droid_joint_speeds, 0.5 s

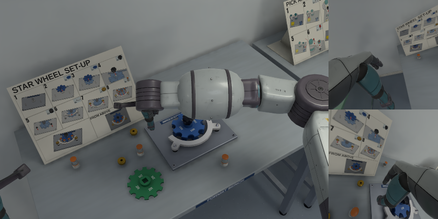R joints 141 55 -101 97 63 -92 91, 835 -396 106, -1 1 -100, 63 -78 -1, 26, tips 21 26 153, 22 90 155, 8 54 93. L joints 142 43 -76 102 75 -93 57, 777 144 314, 0 1 -100, -100 -1 0, 119, tips 22 14 152, 30 -130 154, 6 -130 154. Torso joints 290. Camera 267 107 946, 49 -49 -72, -75 -66 -6

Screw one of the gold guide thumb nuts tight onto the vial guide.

[-0.09, -0.27, -0.04, -0.32, 0.01, -0.06, 0.26, 0.82, 0.000, 0.011, 0.000, 0.001, -0.006, 0.000, 0.003, -0.001, 0.000, 0.00, 0.00, 0.00, 0.00, 0.00, 0.00, 0.00, 0.00, 0.000, 0.000, 0.000, 0.000, 0.000, 0.000, 0.000, 0.000, 0.000, 0.000]
